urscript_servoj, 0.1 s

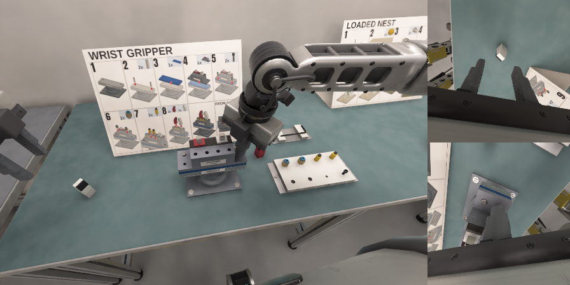R joints 88 50 -91 125 -92 82 -47, 352 -140 974, 2 11 -99, -85 -53 -7, 0. L joints 124 64 -121 118 -78 83 -46, 378 280 1034, 0 0 -100, 100 -9 0, 46. Torso joints 444. Base. Head -13 50. Camera 114 -18 1314, 63 -15 -76, -23 -97 0
servoj([1.5295, 0.8657, -1.5871, 2.1819, -1.6069, 1.4379, -0.8167]) # right
rq_move(255) # right
servoj([2.1652, 1.1248, -2.1175, 2.0563, -1.3542, 1.4549, -0.8057]) # left
rq_move(148) # left
set_torso([0.444])
set_base([0.000, 0.000, 0.0000])
set_head([-0.2310, 0.8680])

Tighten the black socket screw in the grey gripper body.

servoj([1.4955, 0.8632, -1.5799, 2.1787, -1.6312, 1.4380, -0.2904]) # right
servoj([2.1642, 1.1210, -2.1167, 2.0511, -1.3515, 1.4557, -0.8077]) # left
